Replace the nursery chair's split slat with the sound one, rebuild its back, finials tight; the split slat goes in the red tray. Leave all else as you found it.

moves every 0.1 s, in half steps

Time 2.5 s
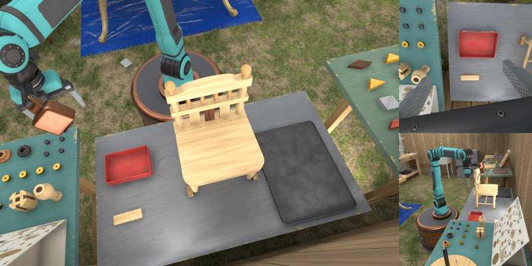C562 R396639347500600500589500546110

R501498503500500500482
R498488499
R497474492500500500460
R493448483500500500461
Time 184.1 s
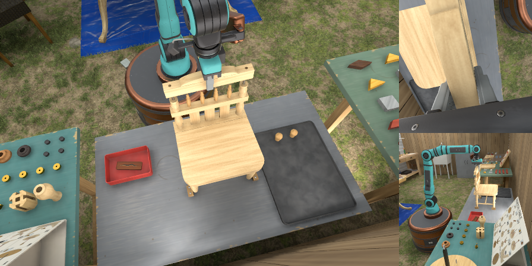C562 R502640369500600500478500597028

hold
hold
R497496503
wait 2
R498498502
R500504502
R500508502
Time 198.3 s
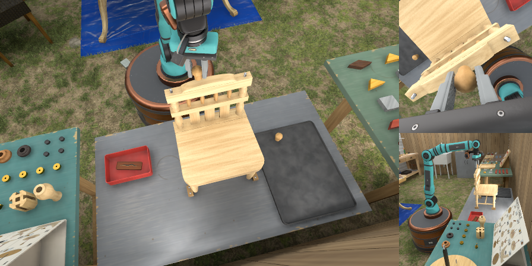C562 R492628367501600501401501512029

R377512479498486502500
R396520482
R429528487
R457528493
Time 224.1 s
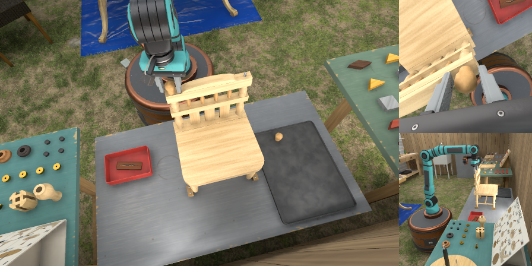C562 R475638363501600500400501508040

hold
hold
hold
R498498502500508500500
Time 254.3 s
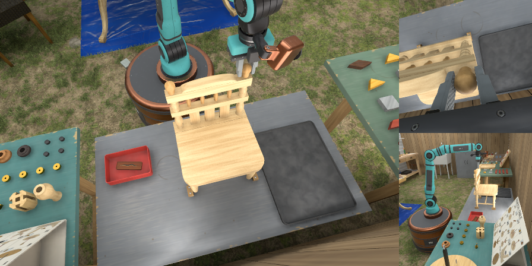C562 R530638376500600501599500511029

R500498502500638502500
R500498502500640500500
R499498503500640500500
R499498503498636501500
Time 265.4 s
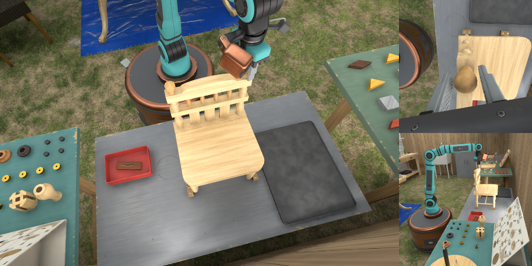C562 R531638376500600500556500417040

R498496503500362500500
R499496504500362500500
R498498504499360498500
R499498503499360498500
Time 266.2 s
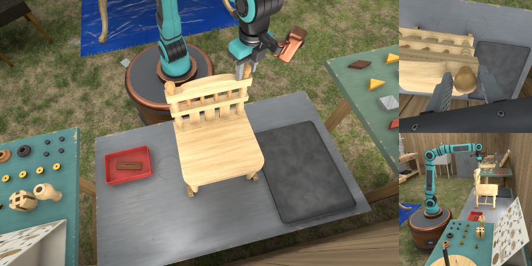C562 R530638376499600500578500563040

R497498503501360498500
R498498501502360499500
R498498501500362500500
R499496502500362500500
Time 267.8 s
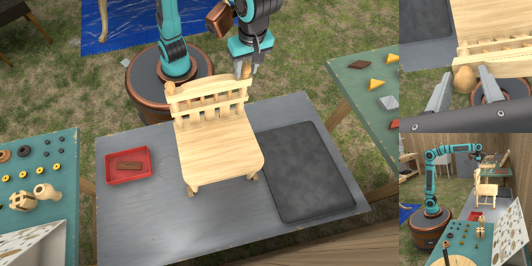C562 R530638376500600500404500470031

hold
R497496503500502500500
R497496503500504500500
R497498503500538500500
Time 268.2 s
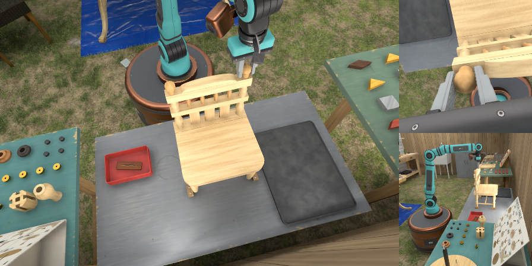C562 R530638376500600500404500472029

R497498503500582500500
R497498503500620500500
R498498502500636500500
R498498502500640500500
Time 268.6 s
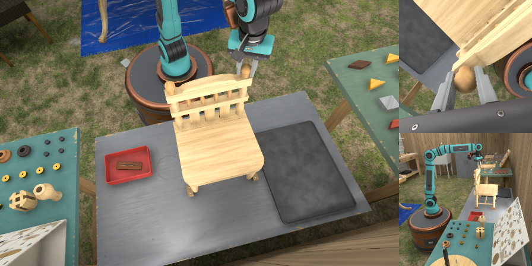C562 R530638376500600500408500538029

R499498502500642500500
R497498504500640500500
R497498503500640500500
R498498503501640498500
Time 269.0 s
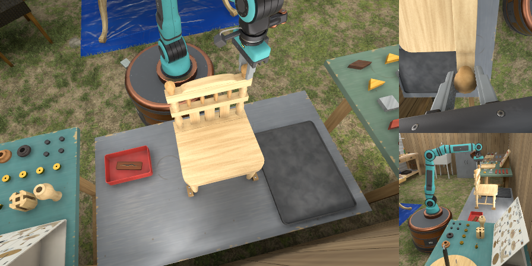C562 R530638376499600500467500594029

R498498504501640498500
R497498503500638500500
R498498502500638500500
R498498502500640500500
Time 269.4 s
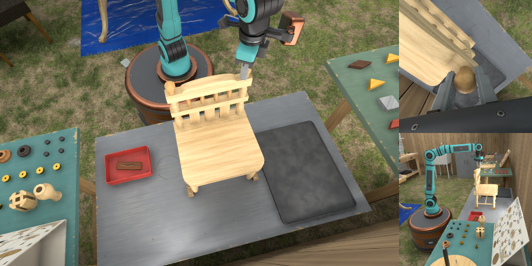C562 R530638376500600500547500588029

R497498503500640500500
R498498504500640500500
R497498503500638500500
R498498503498640499500
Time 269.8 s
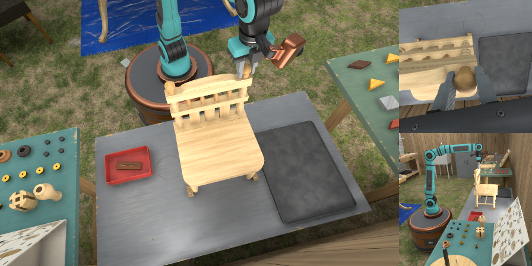C562 R530638376500600501597500524029

R499498504498640499500
R498498504500640500500
R498498502500638500500
R499498502500638500500
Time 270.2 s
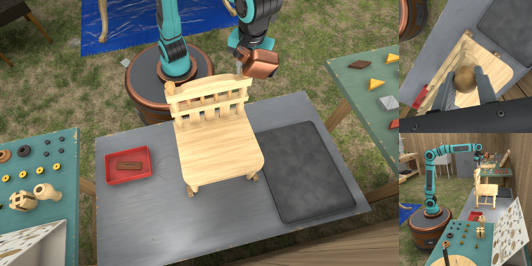C562 R530638376500600500583500444029

R497498504500638500500
R497498503500640500500
R498498503500640500500
R498498504500640500500
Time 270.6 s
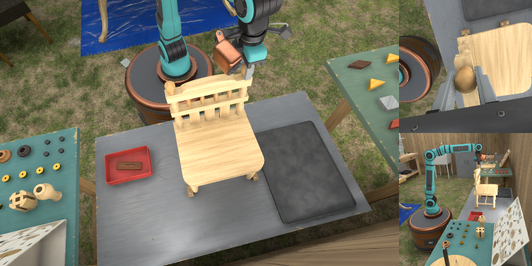C562 R530638376501600500514500401029

R497498503500640500500
R498498502500640500500
R498498502500636500500
R499498503500602500500
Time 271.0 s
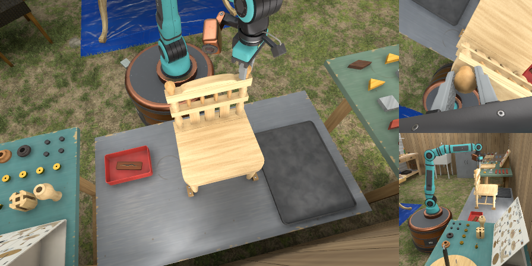C562 R530638376500600499437500422029

R498498504500556500500
hold
hold
hold
R497496503502500501511
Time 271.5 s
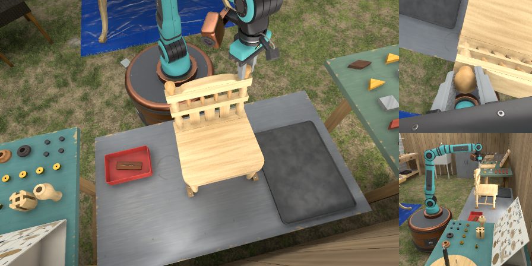C562 R530638376500600499426500433029

hold
hold
R499498501
R499498501499482499500
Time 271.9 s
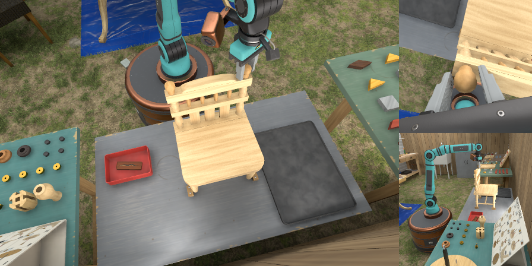C562 R530638376500600500426500433040

R499498501499440499500
R497496503500396500500
R498496504500370500500
R499498503500362500500
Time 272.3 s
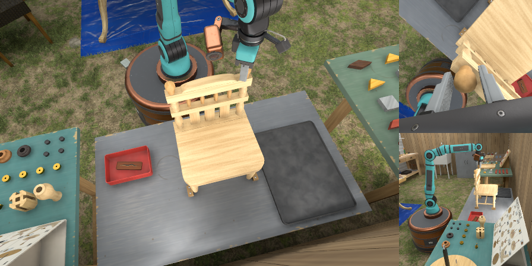C562 R530638376500600500476500403040

R499498503499360498500
R498498502498360500500
R498496502498360500500
R499496504498362499500
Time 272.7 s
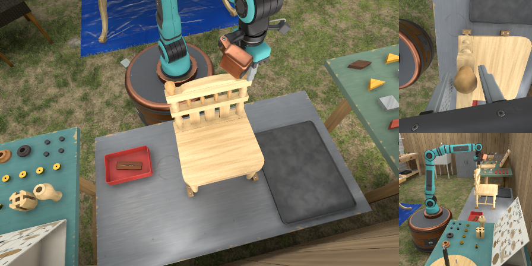C562 R530638376500600500556500417040

R498496504500362500500
R497498503500362500500
R498498501500360500500
R498498501499360498500
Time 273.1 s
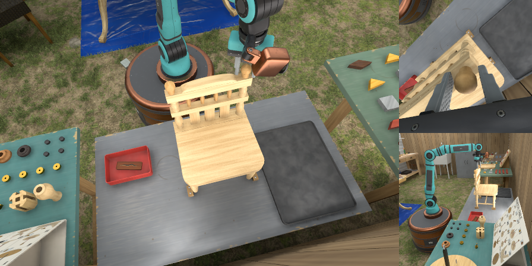C562 R530638376499600500599501485040

R499496502499360498500
R498496502500362498500
R497496504500362500500
R499498502500360500500
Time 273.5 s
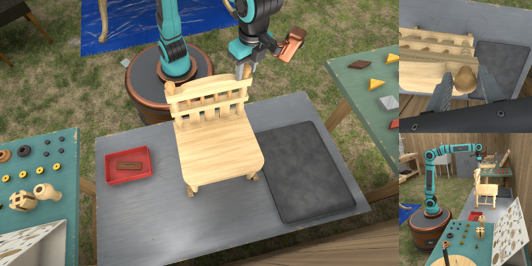C562 R530638376500600500578500563040

R498498503500360500500
R499496501500360500500
R497496502502362499500
R499496503502362499500
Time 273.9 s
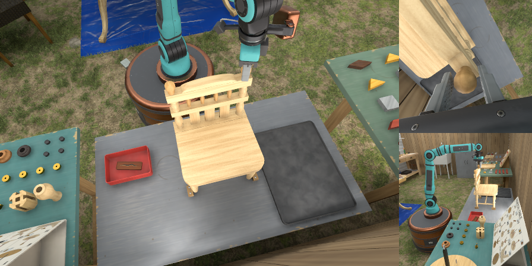C562 R530638376500600500505500600040

R498498502500362500500
R500498502500360500500
R499498502499360502500
R499498502499360502500
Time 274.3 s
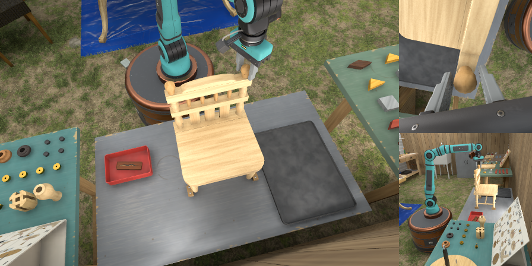C562 R531638376500600500429500571040

R497498503500362500500
R497496503500362500500
R497496504501360502500
R499496502501378502500
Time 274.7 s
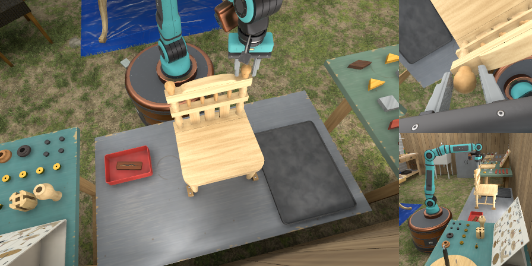C562 R530638376500600500400500495040

R500498502500420502500
hold
hold
R497496503498500499460
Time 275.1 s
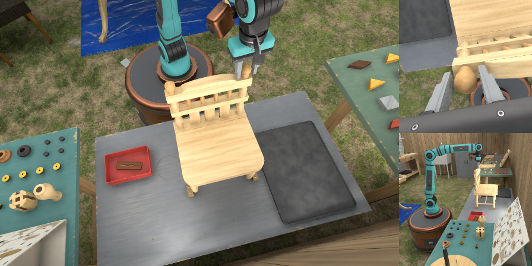C562 R531638376500600500404500471039

R497496503
hold
hold
R497496503500518500500
R497496503500560500500
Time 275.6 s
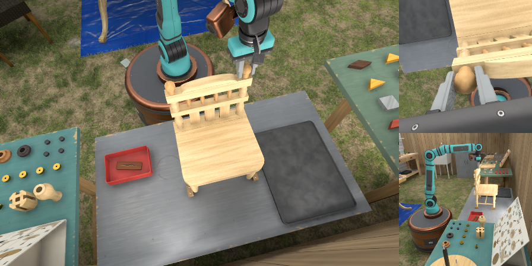C562 R531638376500600500404500473029

R497496503500604500500
R497496504500630500500
R498496504500638500500
R499496504500640500500
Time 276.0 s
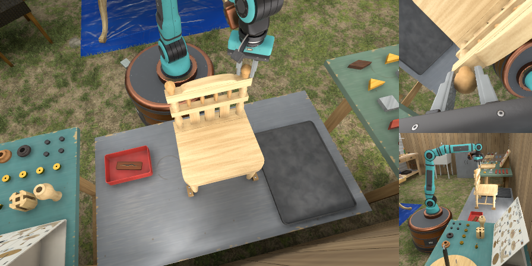C562 R530638376499600500408500538029

R499496503499640498500
R498496504499640498500
R499496504500640500500
R498496503500640500500
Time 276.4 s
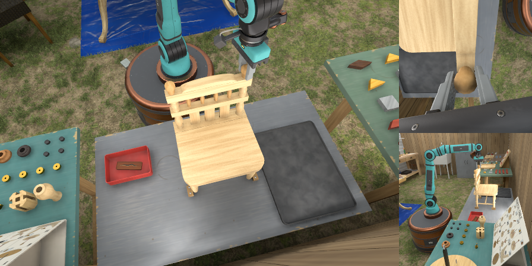C562 R530638376499600500466500594029

R499496504500640500500
R498496502500640498500
R498496502500640498500
R499496503500640500500
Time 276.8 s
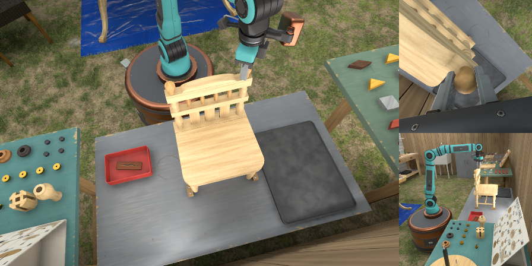C562 R530638376500600501548500588029

R499496503500640500500
R500496503500640500500
R499496502498638499500
R499496502498638499500
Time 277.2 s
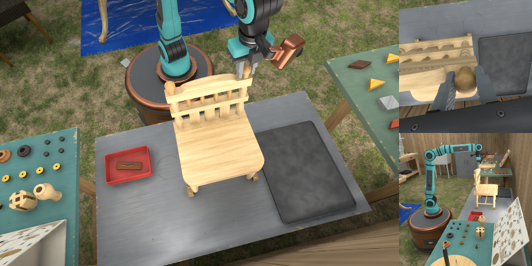C562 R530638376500600501597500524029

R498496502500638500500
R498496502500640500500
R498496502500640500500
R499496503500640500500
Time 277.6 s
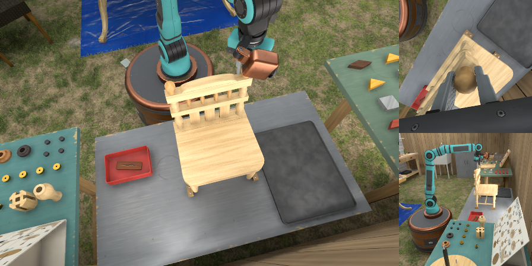C562 R531639376501600500583500444029

R497496502500640500500
R497496503500640500500
R498496503502640501500
R497496503502638501500
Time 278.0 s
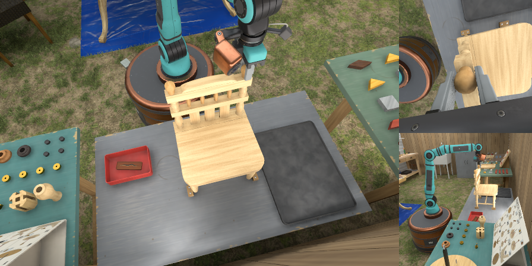C562 R531639376501600500514500401029

R498496504502638500500
R498496502502638500500
R497496503502622499500
R497496504503580501500
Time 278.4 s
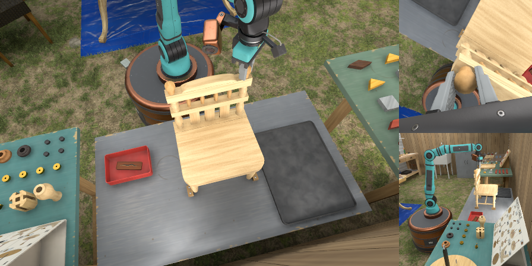C562 R531639376500600499438500422029

hold
hold
hold
R497496503500500500511
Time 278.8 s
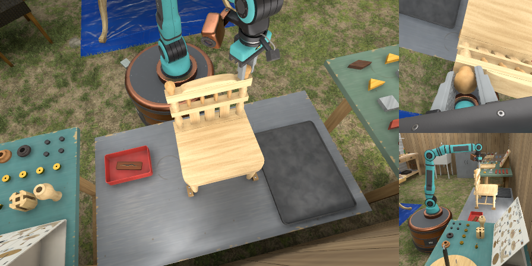C562 R531639376500600500426500433029

hold
hold
hold
R499498501501498499500
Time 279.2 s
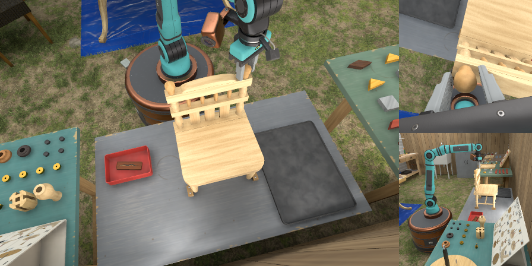C562 R530638376500600500426500433040

R499498501500464500500
R497498503500420500500
R499498504500382500500
R498496504500368500500
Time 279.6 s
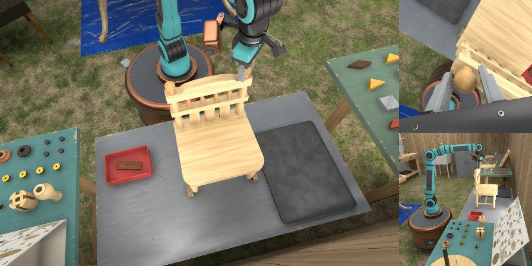C562 R530639376500600500455500411040

R499496503499364498500
R499496502499364498500
R498498502498364498500
R498498502498364500500
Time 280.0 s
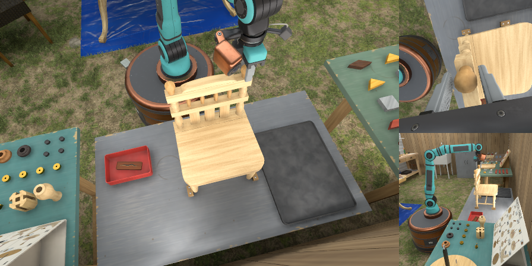C562 R530638376500600501534501406040

R499498502498364499500
R499496502500364500500
R500496503500364500500
R498496504500364500500
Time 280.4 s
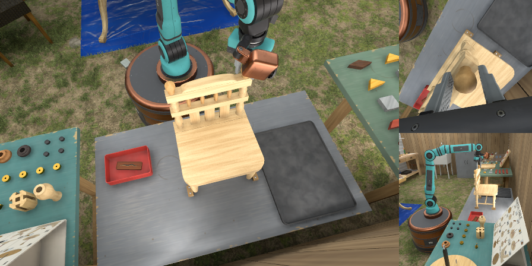C562 R531639376500600501592501460040

R497496503499364498500
R497498503500364498500
R498498502500364498500
R500498502500368500500
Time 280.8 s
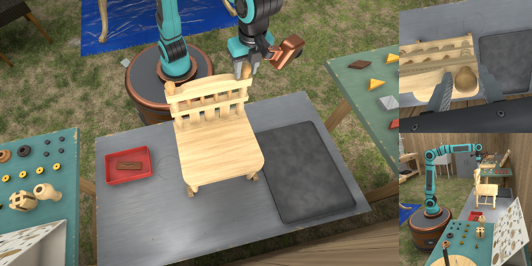C562 R530639376500600500592500540040

R499496502500400500500
hold
hold
R497498503500498500460
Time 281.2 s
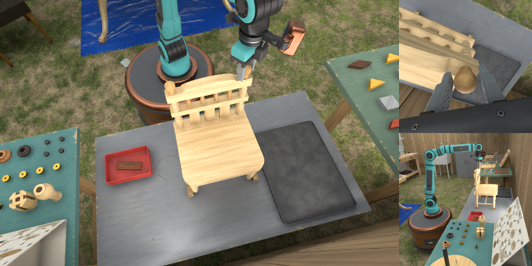C562 R530638376500600500566500575040

hold
hold
hold
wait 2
R498498504500542500500
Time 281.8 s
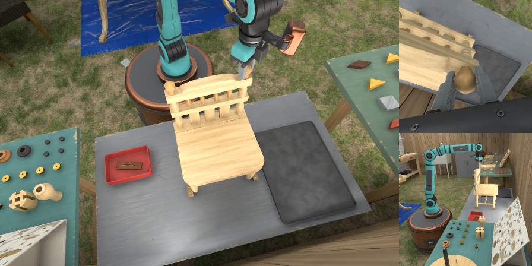C562 R530638376500600500566500575029

R498498504500586500500
R497498503500620500500
R498498503500630500500
R498498504500630500500
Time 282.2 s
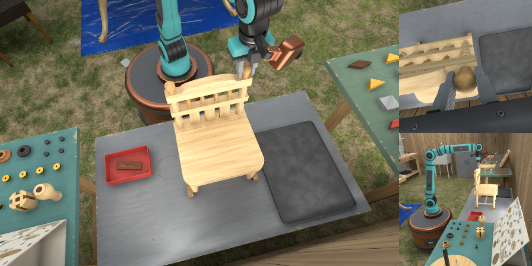C562 R530638376500600501598500517029

R499498502500628500500
R498498502500610500500
R498498502500592500500
R499498503498576501500
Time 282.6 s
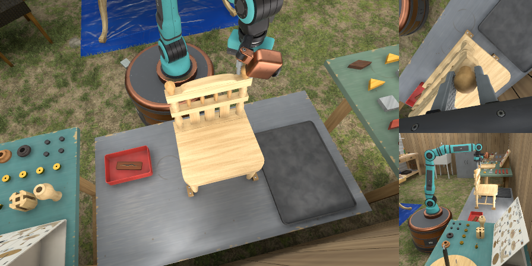C562 R531638376500600501589500455029

R499498503498570501500
R498498504500570500500
R498498504500570500500
R497498503500570500500
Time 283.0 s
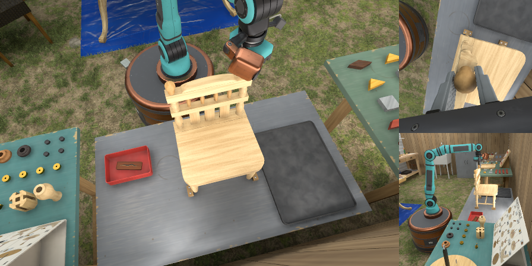C562 R531639376500600500563500422029

R497498503500570500500
R498498503500570500500
R498498503500568500500
R498498504500554500500
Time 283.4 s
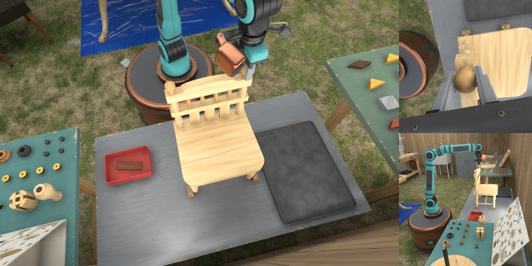C562 R531639376500600500527500404029

R499496502500482500500
hold
hold
hold
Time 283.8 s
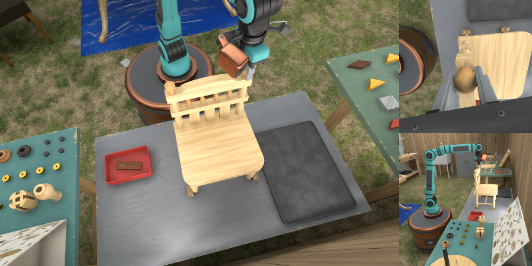C562 R531639376500600500538500408029

hold
R497496503500512500500
R497496503500524500500
R497496501500536500500
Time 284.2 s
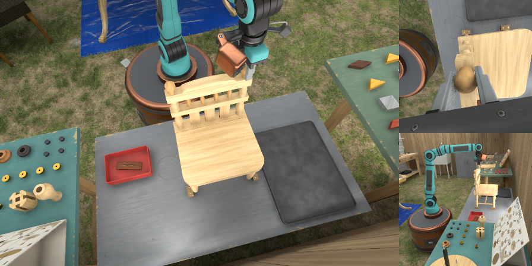C562 R531639376500600500531500405029

R497496501500536500500
R498496501500526500500
hold
hold
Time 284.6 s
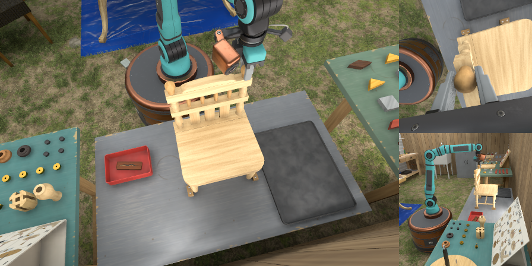C562 R530639376500600500519500402029

hold
R500496502498504500517
hold
hold
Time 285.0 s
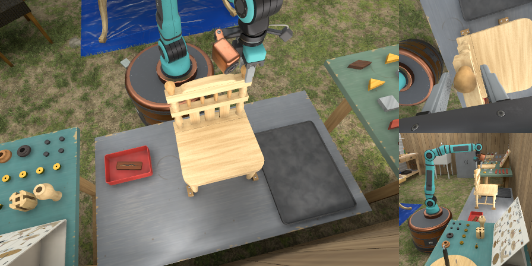C562 R531638376500600500518500402046

R497498504
hold
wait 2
R500474502
R499448504
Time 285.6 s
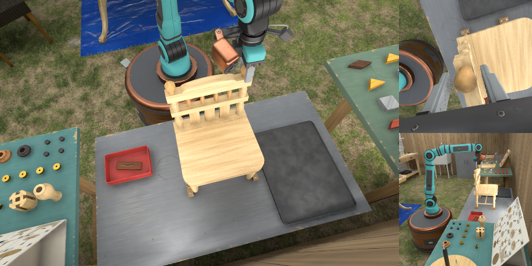C562 R530638376500600500517500402046

R497410508
R495388515500500500516
R489380539
R485388564500500500527
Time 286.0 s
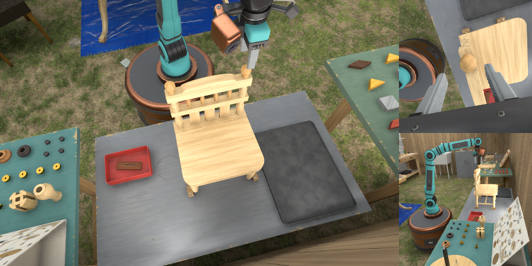C562 R530621378500600500517500402062

R478408592
R475428601500500500505
R477452587
R483468566
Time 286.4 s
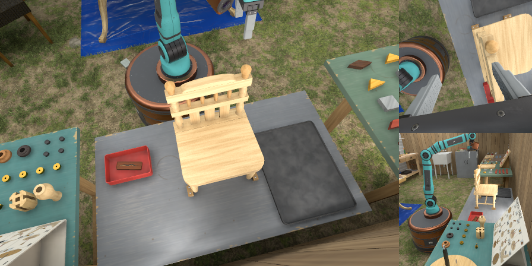C562 R526608394500600499517499402079

R492482537
hold
hold
hold
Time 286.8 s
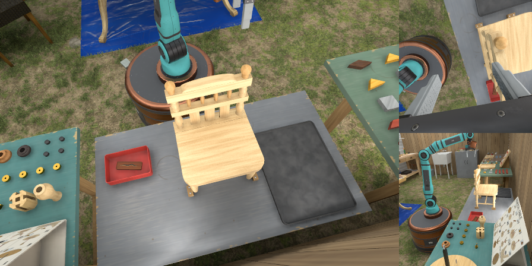C562 R526606398500600500517500402079

hold
hold
hold
hold
